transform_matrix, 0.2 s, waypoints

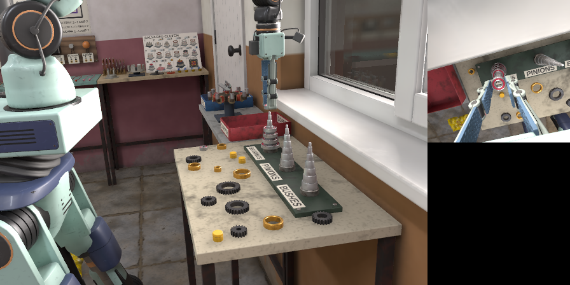R 534 292 963, 0 0 -100, 16 -99 0, 31. Base. Camera 386 -831 1206, -1 95 -30, 100 -1 -6
matrix: 0.987 0.158 -0.004 0.534 0.158 -0.987 -0.002 0.292 -0.005 0.001 -1.000 0.963; gripper: 0.031
base: 0.000 0.000 0.000

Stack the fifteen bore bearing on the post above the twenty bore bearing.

matrix: 0.987 0.158 -0.001 0.534 0.158 -0.987 0.001 0.291 -0.001 -0.001 -1.000 0.963; gripper: 0.019
